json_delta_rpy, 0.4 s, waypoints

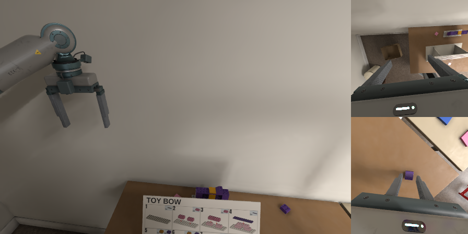R 264 -676 809, 0 0 -100, -92 -40 0, 48. L 598 311 1279, 0 0 -100, 0 -100 0, 128. Base. Camera 145 0 1569, 87 2 -50, 2 -100 0

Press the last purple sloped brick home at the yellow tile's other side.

{"right": {"position": {"x": 0.8, "y": 1.6, "z": -22.7}, "rotation": {"roll": 0.0, "pitch": 0.1, "yaw": 0.5}}, "left": {"position": {"x": 0.0, "y": -0.1, "z": 0.1}, "rotation": {"roll": -0.1, "pitch": 0.0, "yaw": 0.0}}, "base": {"forward": -0.2, "left": -0.2, "turn_left": 0.0}}
